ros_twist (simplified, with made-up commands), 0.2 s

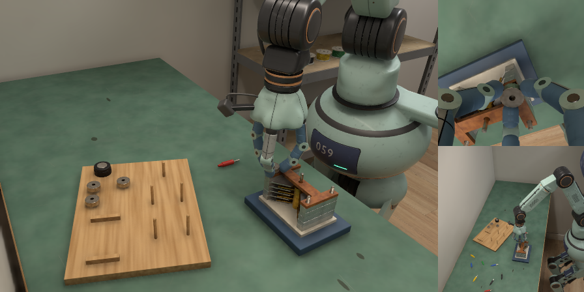R 403 87 100, 0 0 -100, -91 -41 0, 21, tips 0 -17 147, 17 10 147, -16 9 147. Base. Camera 890 457 497, -59 -62 -52, -74 67 3

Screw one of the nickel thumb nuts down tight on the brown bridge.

twist: {linear: {x: 0.003, y: -0.003, z: 0.000}, angular: {x: -0.03, y: -0.02, z: 0.57}}
gripper: {position: 0.028}
thumb: {thumb_x: 0.000, thumb_y: -0.025, thumb_z: 0.001}
index: {index_x: 0.020, index_y: 0.013, index_z: 0.003}
middle: {middle_x: -0.019, middle_y: 0.012, middle_z: 0.002}
cmd_vel: {linear: {x: 0.000, y: 0.000}, angular: {z: 0.00}}
